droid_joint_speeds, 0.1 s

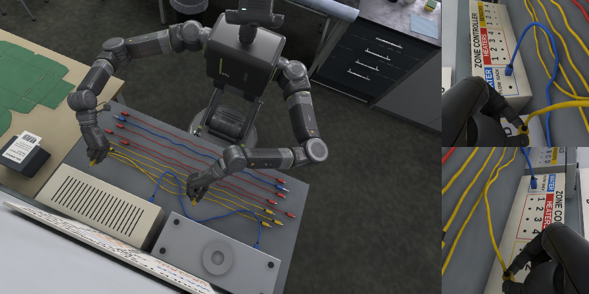R joints 75 58 -54 80 97 -50 -83, 666 -341 68, 67 -10 -73, 19 98 3, 1, tips 15 35 125, 16 57 126, 7 45 62, -10 42 56, -22 42 51. L joints 90 34 -76 97 55 -51 -21, 646 65 82, 65 15 -74, -26 97 -4, 1, tips 15 -35 125, 16 -56 126, 7 -45 64, -10 -43 57, -22 -42 51. Torso joints 180. Base. Camera 819 133 951, -42 -6 -90, -39 91 12

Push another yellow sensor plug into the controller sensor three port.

[0.01, -0.29, 0.21, -0.69, 0.53, -0.53, -1.10, 1.00, 0.000, 0.000, 0.000, 0.000, 0.000, 0.000, 0.000, 0.000, 0.000, 0.000, 0.000, 0.000, 0.000, 0.000, 0.000, -0.04, -0.11, -0.06, -0.57, 1.11, 0.41, -1.59, 1.00, 0.000, 0.000, 0.000, 0.000, 0.000, 0.000, 0.000, 0.000, 0.000, 0.000, 0.000, 0.000, 0.000, 0.000, 0.000, 0.000, 0.000, 0.000, 0.00]
